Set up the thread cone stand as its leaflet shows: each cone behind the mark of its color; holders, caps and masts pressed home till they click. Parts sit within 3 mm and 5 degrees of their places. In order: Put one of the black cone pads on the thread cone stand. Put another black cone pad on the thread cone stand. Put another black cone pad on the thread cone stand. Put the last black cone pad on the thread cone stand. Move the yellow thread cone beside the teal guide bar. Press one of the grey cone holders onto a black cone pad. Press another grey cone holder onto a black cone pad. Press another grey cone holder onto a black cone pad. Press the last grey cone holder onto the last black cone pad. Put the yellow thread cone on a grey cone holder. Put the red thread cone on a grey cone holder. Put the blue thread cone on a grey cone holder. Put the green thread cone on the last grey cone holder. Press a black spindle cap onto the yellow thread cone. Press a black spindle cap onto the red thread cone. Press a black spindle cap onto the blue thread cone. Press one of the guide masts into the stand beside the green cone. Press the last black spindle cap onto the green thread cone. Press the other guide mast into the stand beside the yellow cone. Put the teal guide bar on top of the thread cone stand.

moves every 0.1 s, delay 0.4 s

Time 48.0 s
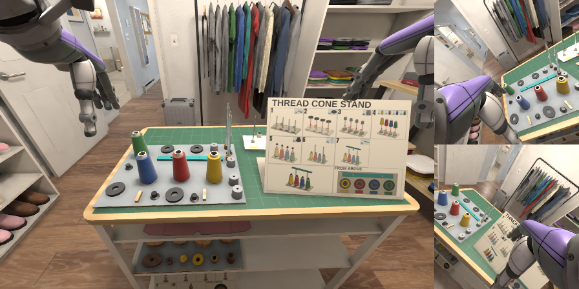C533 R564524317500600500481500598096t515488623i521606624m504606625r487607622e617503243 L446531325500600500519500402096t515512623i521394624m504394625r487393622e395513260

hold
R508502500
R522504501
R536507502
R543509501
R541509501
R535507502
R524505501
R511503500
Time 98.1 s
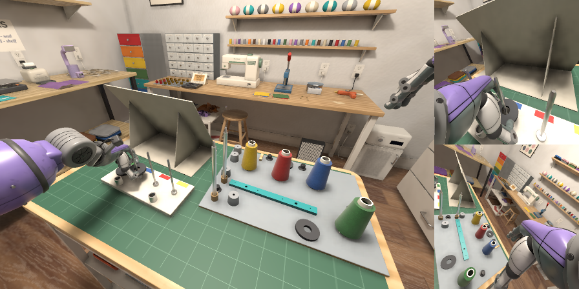C533 R588529318500600500481500598096t515488623i521606624m504606625r487607622e621535254 L433598361537592513531500405032t517485610i515421611m507455562r490456555e394549261

L500505500
L500505500
hold
hold
L500501500t499496500
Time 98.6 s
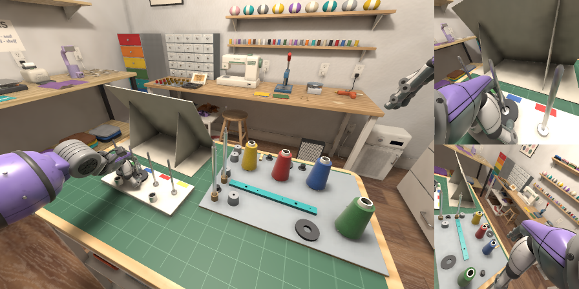C533 R588529318500600500481500598096t515488623i521606624m504606625r487607622e621535254 L433603361537592513532500405032t517485609i515421611m507455562r490456555e395551262

L500499500t499499500i500502500
L500497500t500501501i500500501
L500496500t500501502i500499502
Lt500501502i500498504
Lt500503505i500497505m500500501
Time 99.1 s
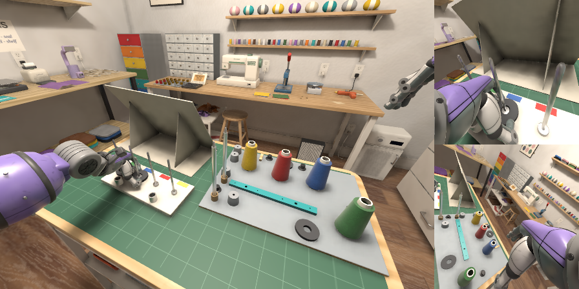C533 R588529318500600500481500598096t515488623i521606624m504606625r487607622e621535254 L433603361537592513532500405032t517485609i515421611m507455562r490456555e395551262

Lt499503504i500497503m500501505r500502504
Li500498501m500501506r500503506
L500497500t498500498i500501496m500501510r500503510
L497485499t499497497i500502500r500501507
L494470498t499499497i500501497
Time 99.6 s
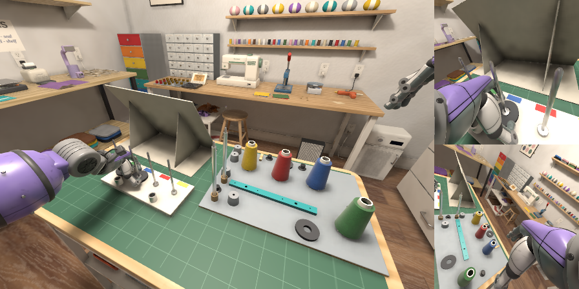C533 R588529318500600500481500598096t515488623i521606624m504606625r487607622e621535254 L433602361537592513532500405036t517487612i515418616m507455562r490456555e395551261

L492457496t500500499e491479494
L493448495e491474494
L494445494500503500500t500501500
L498445494500506500500
L502444493500507500500
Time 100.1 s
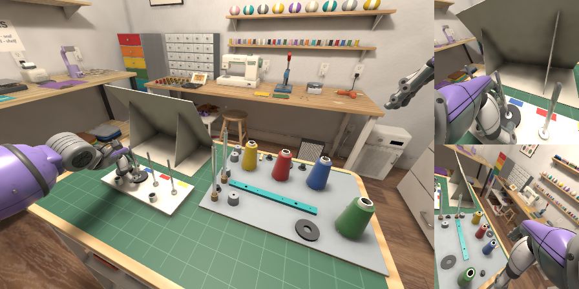C533 R588529318500600500481500598096t515488623i521606624m504606625r487607622e621535254 L431593360537592513532500405035t515487612i515419614m507456574r490460566e392546260

L509446492499509500500
L517448491500510500500
L526456490500510500500e506479507
L535465489500511500500
L543475489499512500500
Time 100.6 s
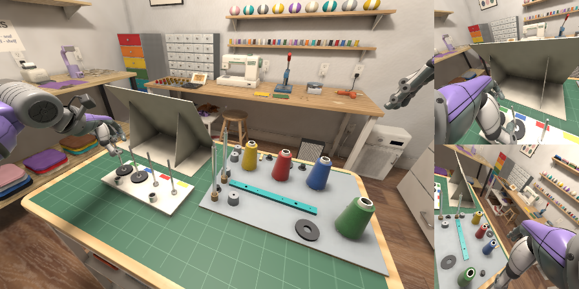C533 R588529318500600500481500598096t515488623i521606624m504606625r487607622e621535254 L430564357538592510524501403036t515488611i515418613m507456574r490460566e390534259

L550485489499512500500
L554495490500512500500
L556501490500513500500e517498517
L556505490500514499500e518499517
L556507490500515499500e520502518
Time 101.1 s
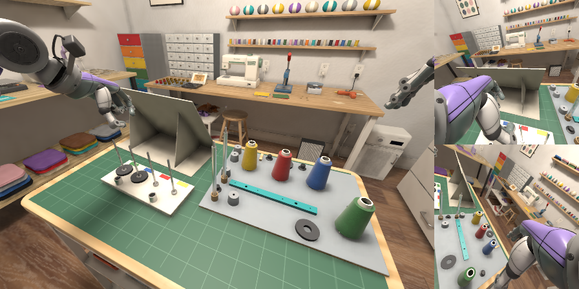C533 R588528318500600500481500598096t515488623i521606624m504606625r487607622e621535254 L445545351539592503506501400036t515488611i515418613m507456574r490460566e394527263

L556507490500514500500e523503519
L556507491500514500500e527501520
L557506491500515500500e530502520
L556508491500515499500e531503519
L556509490500514499500
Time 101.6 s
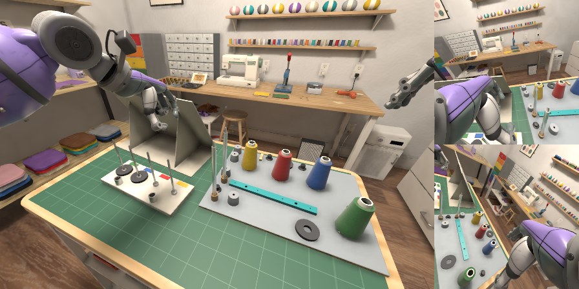C533 R588528318500600500481500598096t515488623i521606624m504606625r487607622e622535254 L474546345539592493482501402036t515488611i515418613m507456574r490460566e403526272

L554509489501513500500
L555513488501514500500
L551518487500513500500
L549522486500513499500e533512510
L546527485500513499500e532514508
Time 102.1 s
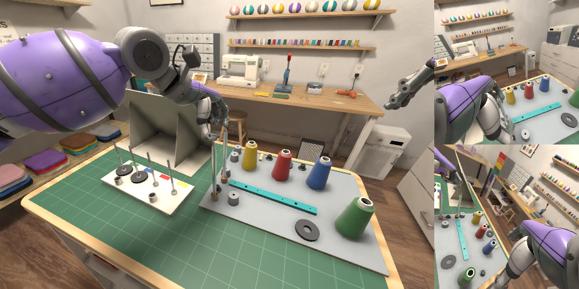C533 R588529318500600500481500598096t515488623i521606624m504606625r487607622e621535254 L504550340536592483457500410036t515488611i515418613m507456574r490460566e419528282

L544532483500512500500e531516506
L539536482500511500500e528519504
L536540482501511499500e524517502
L531544481500511499500e520510501
L526545481500510500500e518509500
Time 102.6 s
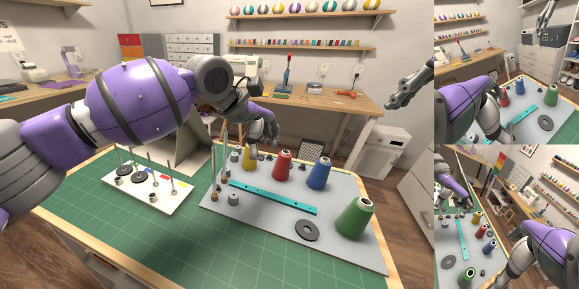C533 R588529318500600500481500598096t515488623i521606624m504606625r487607622e621536254 L531560332530592475435501424036t515488611i515418613m507456574r490460566e438534288

L520544483500508500500e515516499
L515539485500506500500
L510531488501504500500
L507522492501502500500
L503512496500501499500
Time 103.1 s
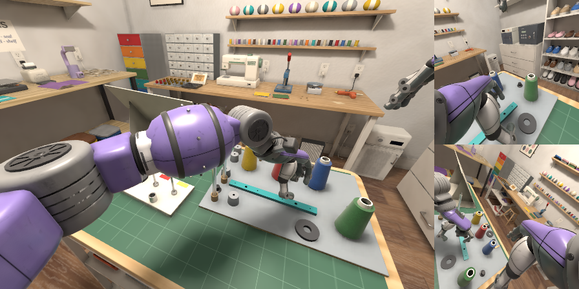C533 R588529318500600500481500598096t515488623i521606624m504606625r487607622e621536254 L549582322524592469421501439036t515488611i515418613m507456574r490460566e451541289

hold
L500500500500500500500
hold
hold
hold
